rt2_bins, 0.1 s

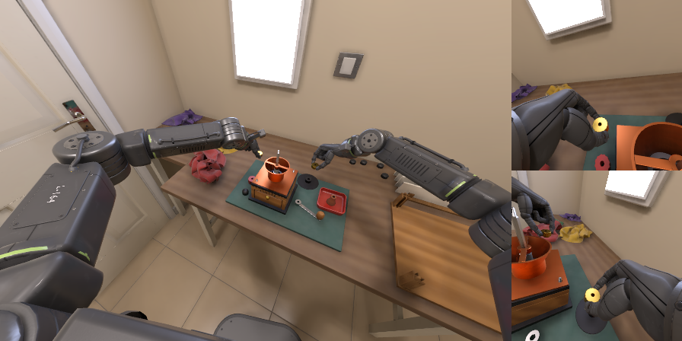R 630 -124 145, -19 39 -90, 90 43 0, 10, tips 13 24 104, 13 55 105, 6 38 53, -9 35 47, -18 35 43. L 638 93 161, 11 -42 -90, -97 -24 0, 11, tips 13 -24 104, 12 -56 105, 5 -38 52, -8 -35 47, -18 -35 43. Base. Camera 135 14 574, 70 13 -70, 18 -98 0

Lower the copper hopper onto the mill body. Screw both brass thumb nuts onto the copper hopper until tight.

0 126 139 130 129 128 132 255 128 128 128 128 128 128 128 128 128 128 128 128 128 128 128 115 127 127 128 128 134 255 128 128 128 128 128 128 128 128 128 128 128 128 128 128 128 128 128 128
